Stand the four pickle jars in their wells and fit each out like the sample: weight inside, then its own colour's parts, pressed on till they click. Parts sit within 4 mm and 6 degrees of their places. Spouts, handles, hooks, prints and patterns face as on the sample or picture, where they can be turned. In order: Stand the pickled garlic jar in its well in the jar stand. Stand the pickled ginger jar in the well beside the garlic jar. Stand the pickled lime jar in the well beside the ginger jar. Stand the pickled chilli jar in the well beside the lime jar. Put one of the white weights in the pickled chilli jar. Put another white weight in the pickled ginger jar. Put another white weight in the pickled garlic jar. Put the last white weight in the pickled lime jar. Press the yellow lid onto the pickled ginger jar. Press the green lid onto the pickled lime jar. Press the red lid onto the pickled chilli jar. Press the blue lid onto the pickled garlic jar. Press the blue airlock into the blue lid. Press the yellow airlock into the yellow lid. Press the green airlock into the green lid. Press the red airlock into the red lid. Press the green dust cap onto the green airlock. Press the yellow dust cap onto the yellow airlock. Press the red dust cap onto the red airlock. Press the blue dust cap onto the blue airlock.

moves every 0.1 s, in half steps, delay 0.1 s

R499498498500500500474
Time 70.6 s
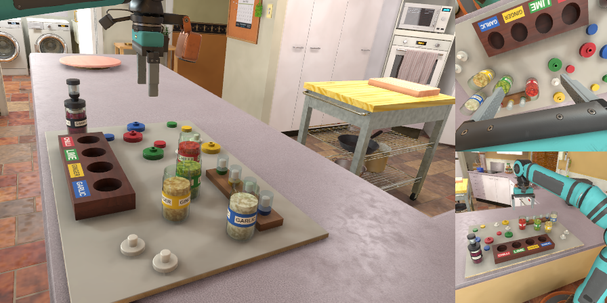C523 R456548446500600500459500591110

R504486492500502500500
R515470483500504500500
R536466461502508499500
R560478439502512499500
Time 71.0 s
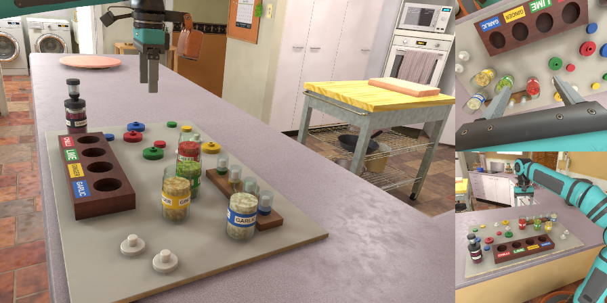C523 R458546445500600500460500592084

R579502421500516500500
R589522411500518500500
R593536406500518500500
R593542406500516500500
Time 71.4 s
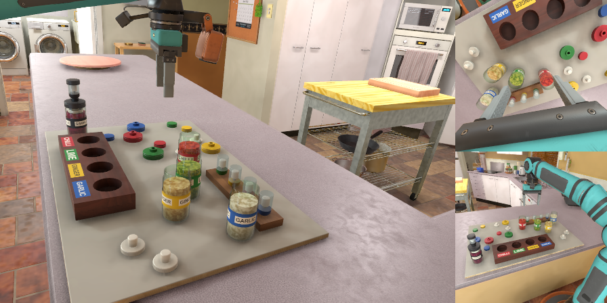C523 R470546433500600501468499595084

R593546406499516498500
R593546406499516498500
R595548405499518498500
R595548405499518498500
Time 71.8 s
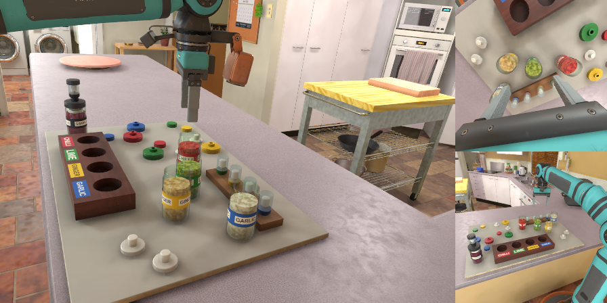C523 R486554418500600501477499597084

R596548407499518498500
R594548408499516498500
R592550407499516498500
R589554411497516499500
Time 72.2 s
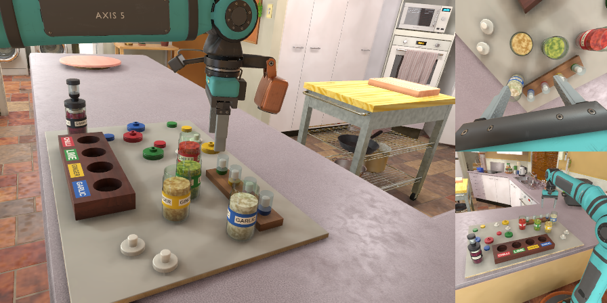C523 R501562403500600501486499599084

R577556422497516499500
R560556439499514498500
R539544461
R518526480
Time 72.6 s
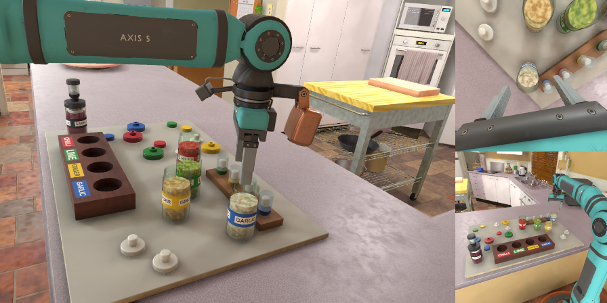C523 R514571391500600501495499600084

hold
hold
hold
hold
hold
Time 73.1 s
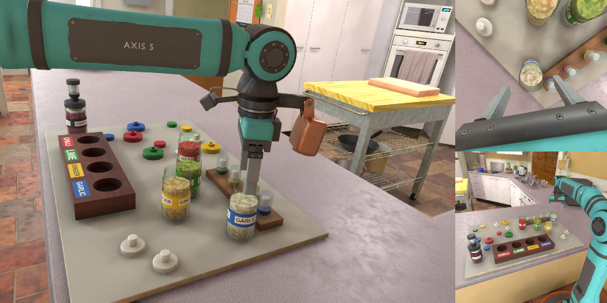C523 R515573389500600500496500600084

hold
R497496499
hold
hold
R497496499
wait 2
R497504499
R497532502
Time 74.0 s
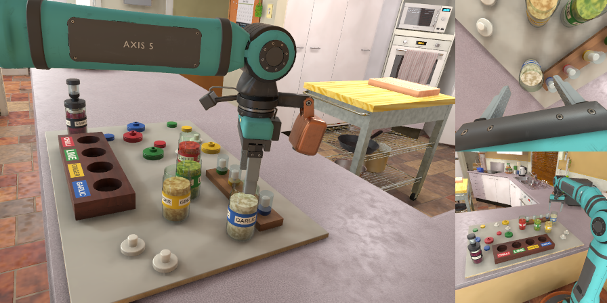C523 R515573389500600500496500600084

R497562502
R497578502
R497574499
R497554499
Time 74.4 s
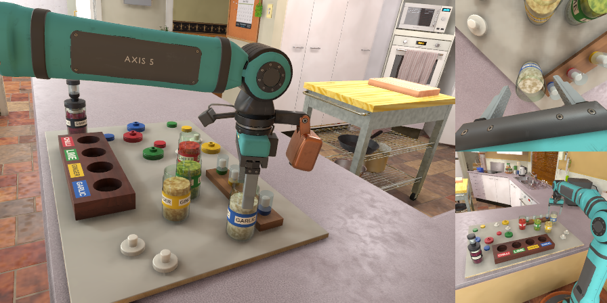C523 R515583390500600500496500600084

R497534499
hold
hold
hold
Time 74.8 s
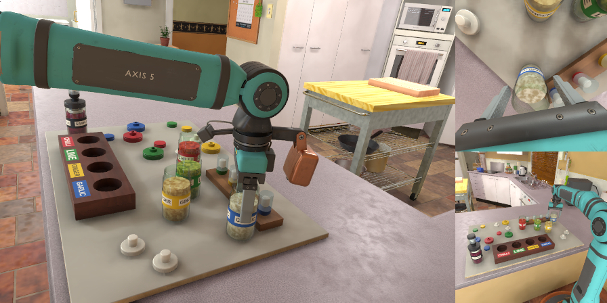C523 R515589389500600500496500600084

R499498498500502500460
R500498500500502500460
R500498500500500500460
R498498501500500500460
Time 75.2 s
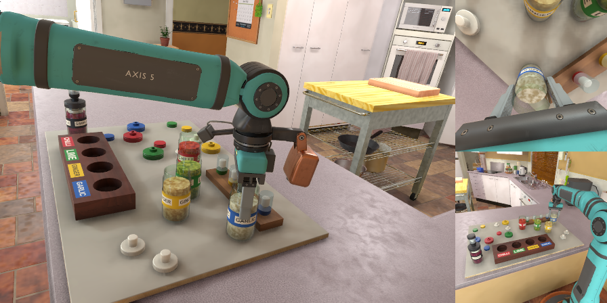C523 R515589389500600500497500600058

R497494499500498500490
R492470498500496500490
R482442495500490500490
R454420486500480500500
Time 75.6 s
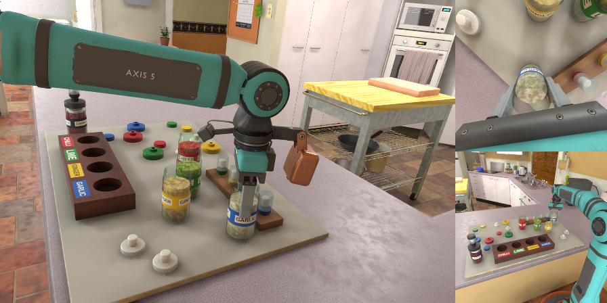C523 R515587389500600500495500600057

R422414476500474500500
R392432467500468500500
R375452463500466500500
R364474465500466500500
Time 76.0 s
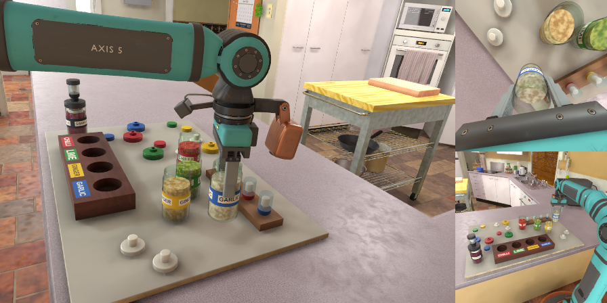C523 R503575386500600500481500598057

R360486470500466500500
R358490489500466500500
R358490509500466500500
R364490536500466500500
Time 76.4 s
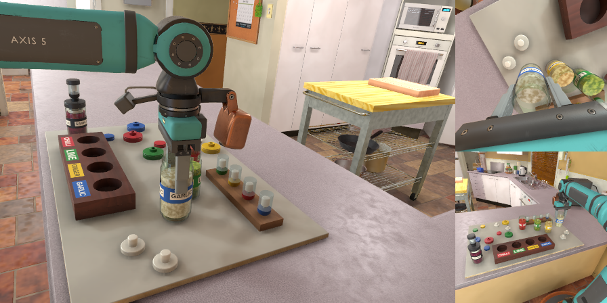C523 R480573382500600500462500593057

R372490557500466500500
R383492581500466500500
R393492596501466502500
R399496604501468502500
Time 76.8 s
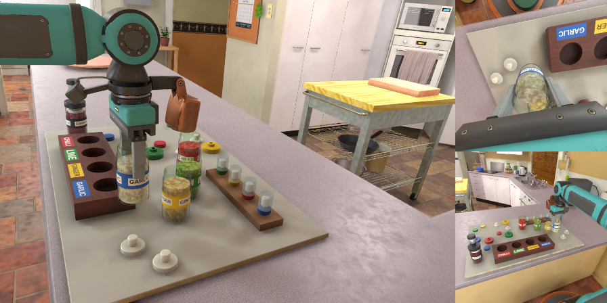C523 R460572391501600500445501583057

R406502604501468502500
R421512589501472502500
R440522568501478502500
R465518541501486502500
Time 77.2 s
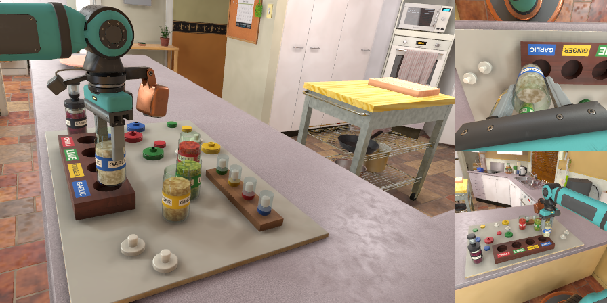C523 R445573407500600499431501572057

R483510521
hold
hold
hold
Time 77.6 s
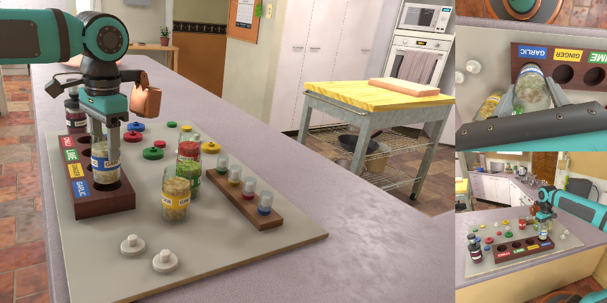C523 R442576411500600500428500569057

hold
R500506500
R500514500
R499524498
R499528498
R499528498
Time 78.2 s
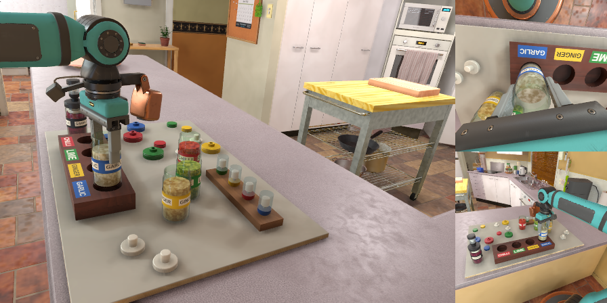C523 R443578411500600500428500569057

R499526498
R499522498
R497516499
hold
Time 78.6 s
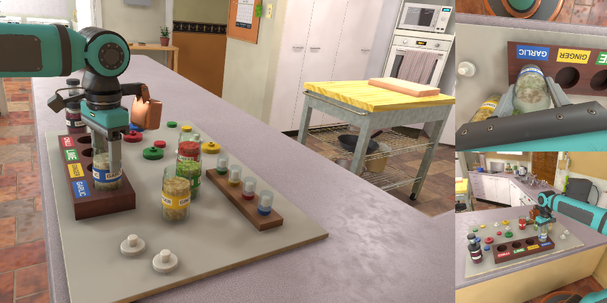C523 R443583411500600500428500569057

hold
hold
R499502498500500500513
hold
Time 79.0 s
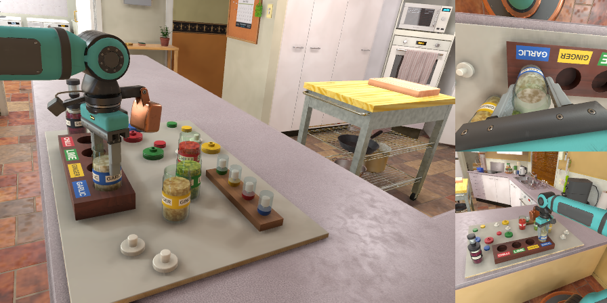C523 R443584411500600500428500569057

hold
R497498499
R497482499
R497452499
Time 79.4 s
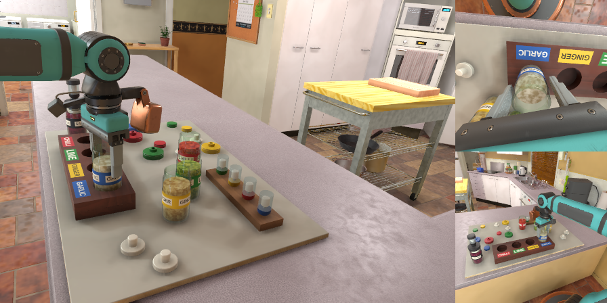C523 R443585411500600500428500569070

R502420499
R508394497500504500500
R532400490500510500500
R565422482500514500500
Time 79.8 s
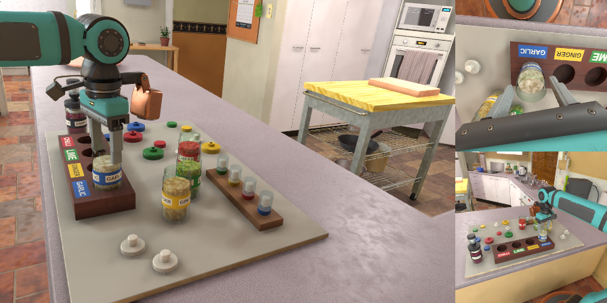C523 R443575411500600500428500570070

R600458472500518500514
R623488466500520500500
R633510464500524500500
R635524463499524498500
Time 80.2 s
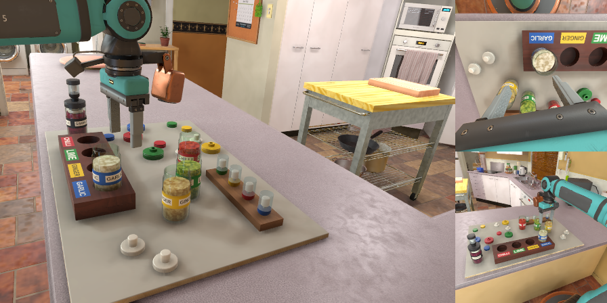C523 R456565407500600500435499576084

R623534466499522498500
R597542472499518498500
R565538482499512498500
R534524489
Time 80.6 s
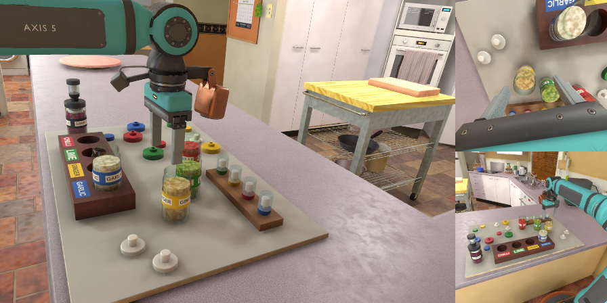C523 R477570402499600500445499583084

hold
hold
hold
R497534499
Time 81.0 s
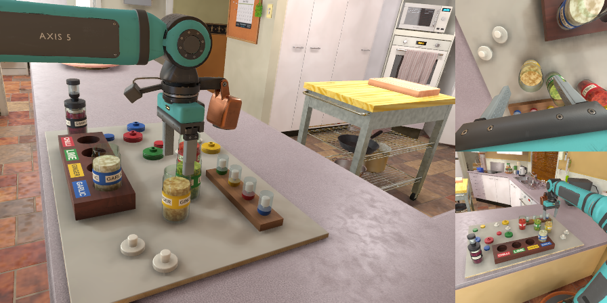C523 R481573401500600500447500585084

R497564499
R497584499
R497576499
R497554499
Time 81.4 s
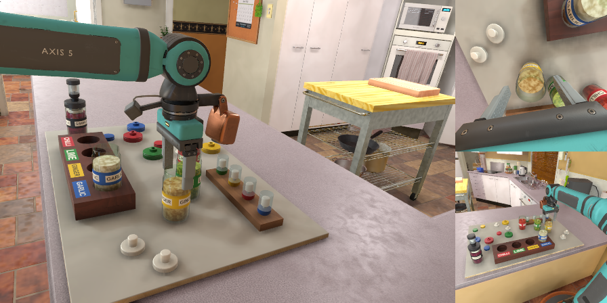C523 R481583401500600500447500585084

R499534498
R499516498
hold
hold
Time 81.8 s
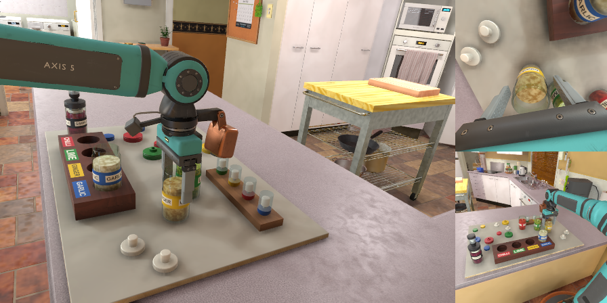C523 R481589401500600500447500585084

R497498499500502500460
R497498499500502500460
R497498499500500500460
R500498500500500500460
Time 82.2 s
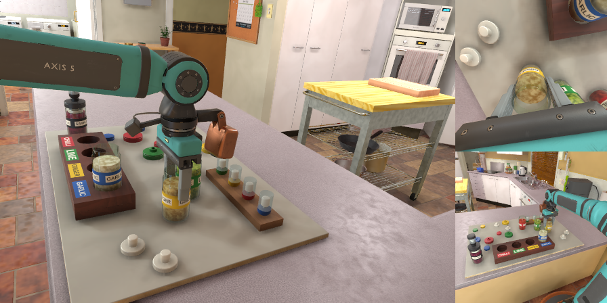C523 R481589401500600500448500585058

R500492500500500500490
R499470498500500500490
R497440499502500499490
R497402499502502499500
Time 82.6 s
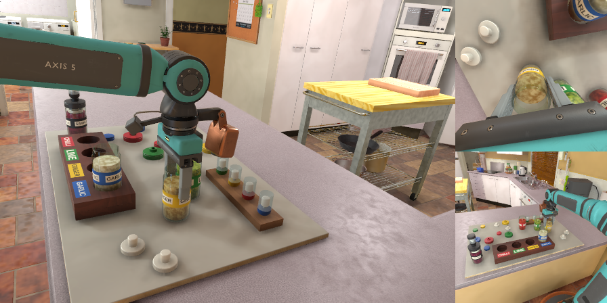C523 R481587401500600500448500585058

R496376501
R487364506500504500500
R473366514
R447384529500504500500
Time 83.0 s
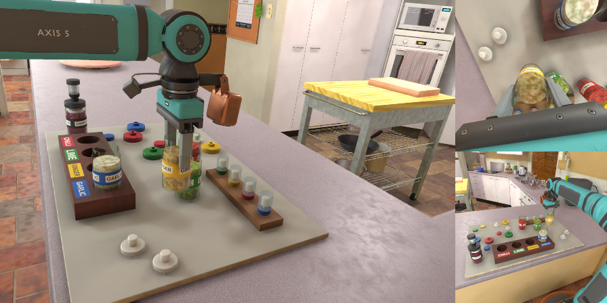C523 R480568401500600500449500586058

R423404543500504500500
R401432557500504500500
R389456565500504500500
R382476569500504500500
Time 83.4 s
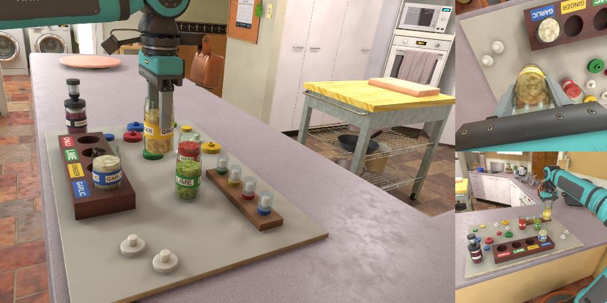C523 R468554408500600500451500587058

R379488571
R378496570501504502500
R380506569501504502500
R387528566501504502500
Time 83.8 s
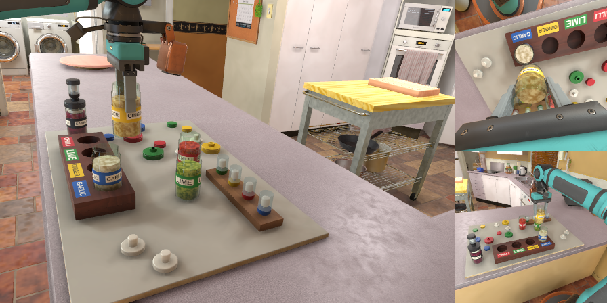C523 R449552420501600500452501588058

R397554559501504502500
R424586545
R449606528501504502500
R473606514
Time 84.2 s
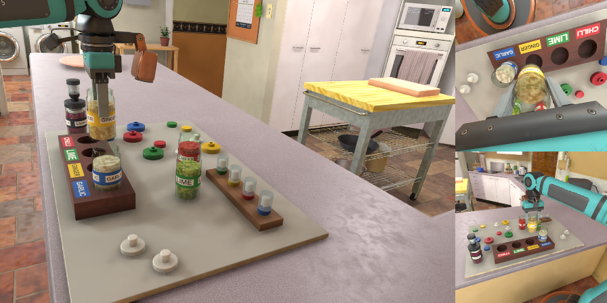C523 R434561429500600500454500589058

R488592504
R496558501500502500500
hold
hold
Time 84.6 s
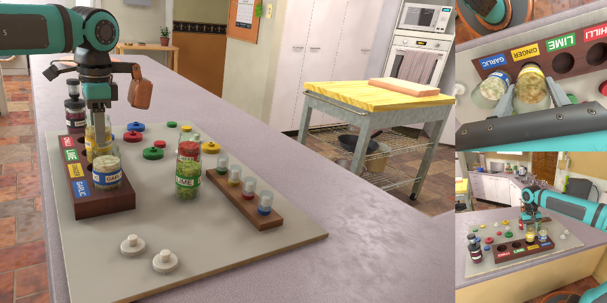C523 R432576430500600500455500590058

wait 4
R498496497
hold
hold
R498504497502494499500
R498514497502490499500
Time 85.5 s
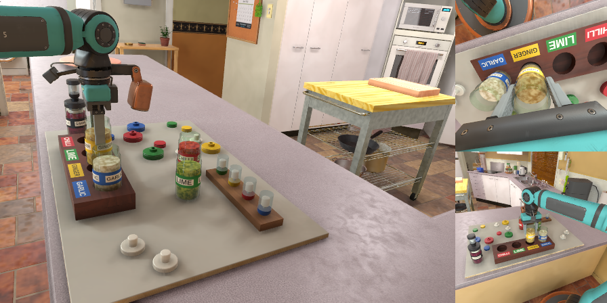C523 R432576430500600500456500590058

R498524497
R498528497
R499528498500498500500
R499526498
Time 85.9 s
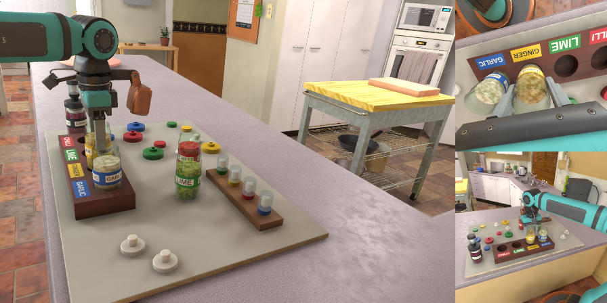C523 R432580430500600500452500588058

R499522498
R499516498
hold
hold
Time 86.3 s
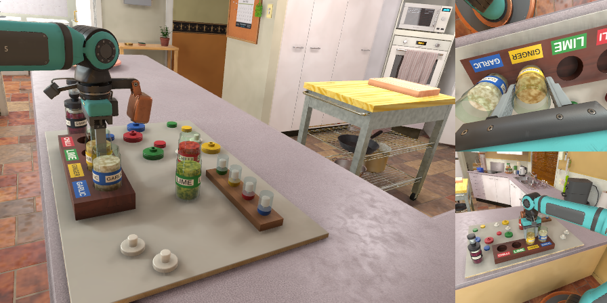C523 R432584430500600500451500587058

hold
R499500498500500500512
hold
hold
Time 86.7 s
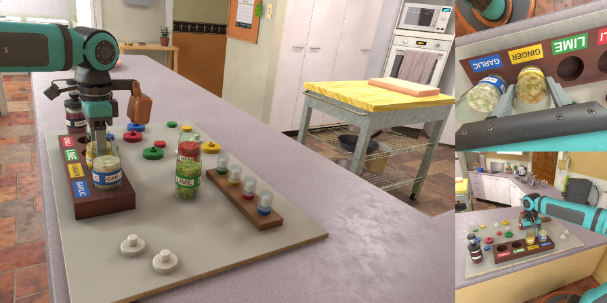C523 R432585430500600500451500587069

R497498499
R497482499
R497452499
R503420498500498500500
R511394498500494500500
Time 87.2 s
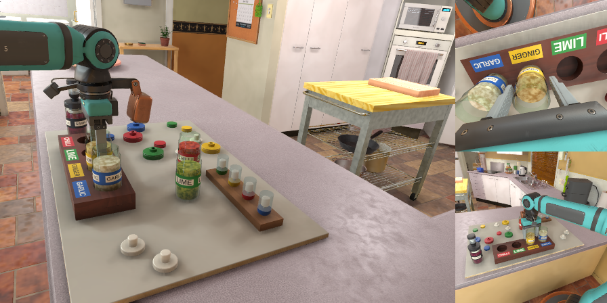C523 R432583430500600500451500587070

R536398492500486500500
R572420489500478500500
R610454483500472500514
R632484479499470498500
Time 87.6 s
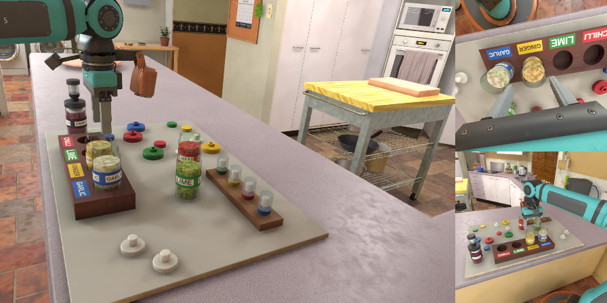C523 R436567429500600501446499584070

R642502477499468498500
R645512475499468498500
R645518475499466498500
R645524475499468498500
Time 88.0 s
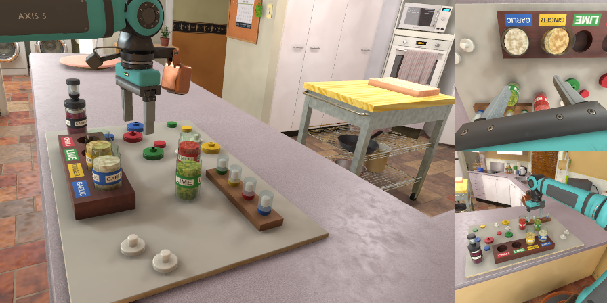C523 R458565426500600500432500574084

R631532478499470498500
R605538483499474498500
R570536488499480498500
R536524492
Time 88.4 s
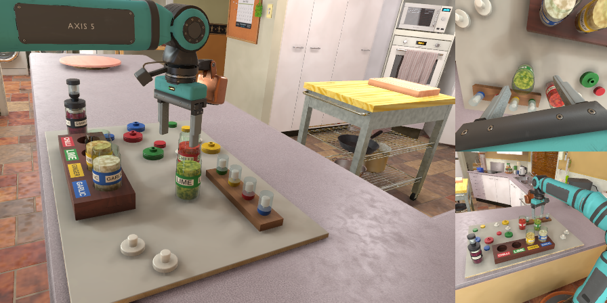C523 R481570423500600500421500561084

hold
hold
hold
R498532501
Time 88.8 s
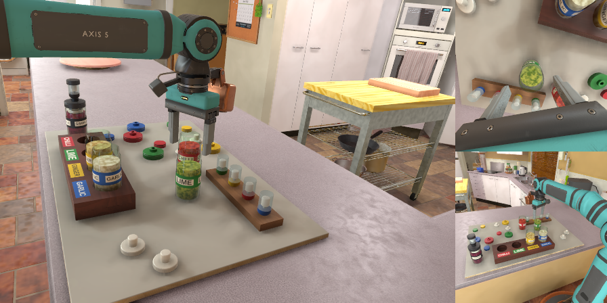C523 R485573422500600500418500557084

R498562501
R498582501
R500576500
R499554498
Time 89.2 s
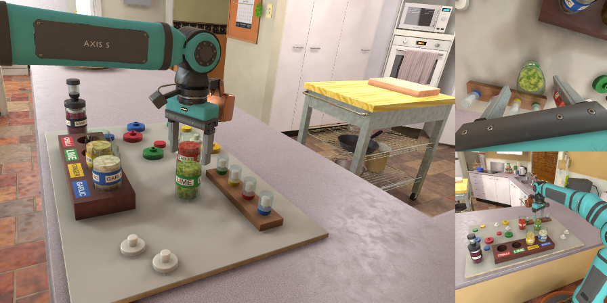C523 R485581422500600500418500557084

R499534498
hold
hold
hold
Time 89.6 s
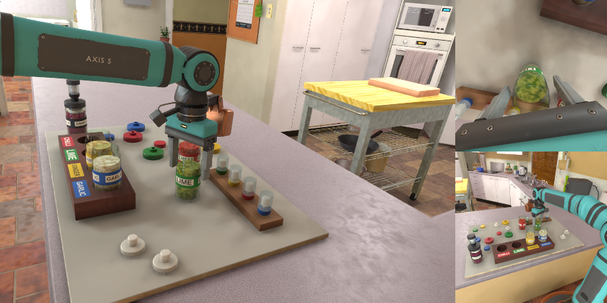C523 R485589422500600500418500557084

R499498498501500502460
R499498498501500502460
R499498498500500500460
R497498499500500500460
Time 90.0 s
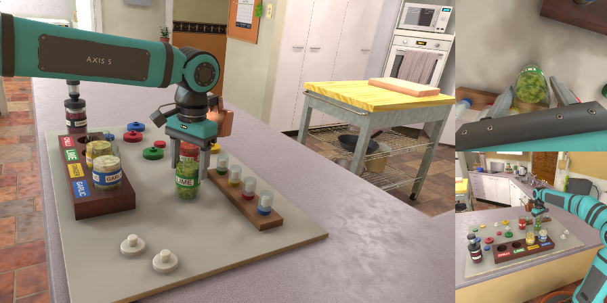C523 R485589422500600500418500557060

R497494499500500500490
R493470505500506500490
R483442514500512500490
R459422536502522499500
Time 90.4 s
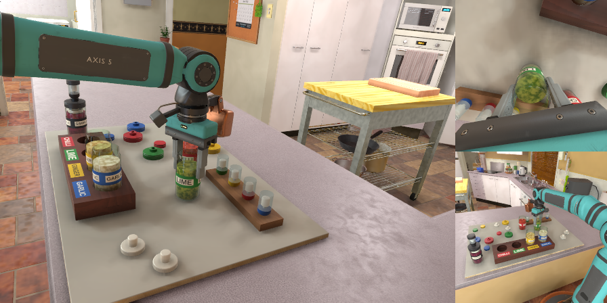C523 R485588422500600500418500557057

R432420559502530499500
R409434580502536499500
R394450590500538500500
R386462588500538500500
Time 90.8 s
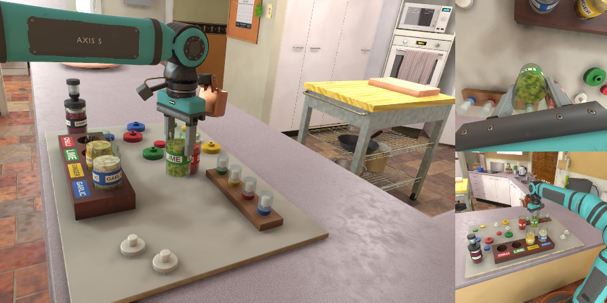C523 R477577430500600500427500569057

R378468580501538502500
R370468565501540502500
R363468551501540502500
R357470536500540500500
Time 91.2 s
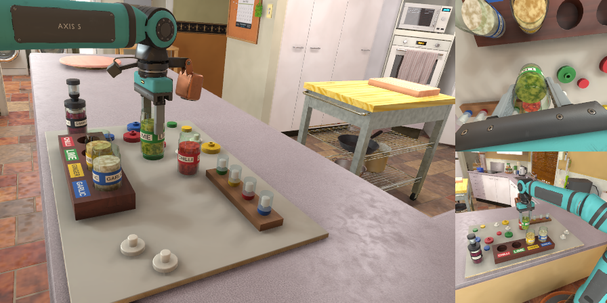C523 R458571444500600500444500583057

R355474522500538500500
R358492513501538502500
R368510509501536502500
R399536504501532502500
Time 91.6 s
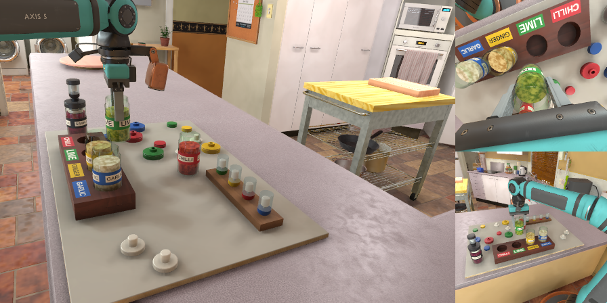C523 R435568449501600500463501593057

R433552502500526500500
R468544500
R487526499500508500500
hold
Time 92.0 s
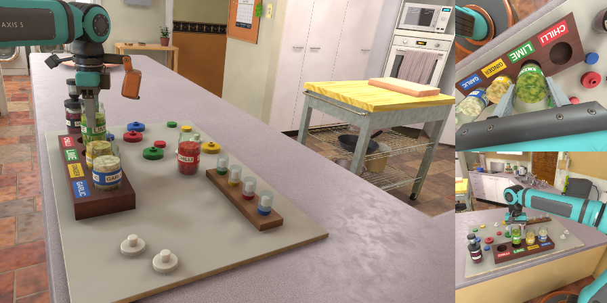C523 R422575450501600500479500598057

hold
hold
R498504497501498502500
R498512497
